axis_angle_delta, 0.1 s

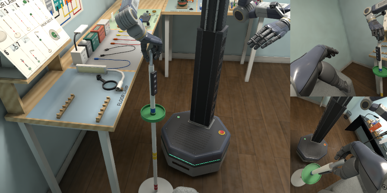R 488 -74 1094, 0 0 -100, -92 38 0, 20, tips 15 29 125, 23 64 125, 6 64 125, -10 40 66, -21 39 59. L 287 308 1149, 40 -50 -77, -86 9 -50, 96, tips 15 12 123, 21 -106 124, 4 -106 125, -13 -107 122, -28 -104 102. Base. Camera 1308 442 1604, -66 -45 -60, -53 84 -5

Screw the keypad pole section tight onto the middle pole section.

right position: 0.0 0.1 0.0; rotation: -0.01 -0.02 1.00 23.2; gripper: 2.0; thumb: 0.0 0.0 0.0; index: 0.0 0.0 0.0; middle: 0.0 0.0 0.0; ring: 0.0 0.0 -0.1; little: 0.0 0.0 0.0
left position: 0.0 0.0 0.0
base: 0.0 0.0 0.0
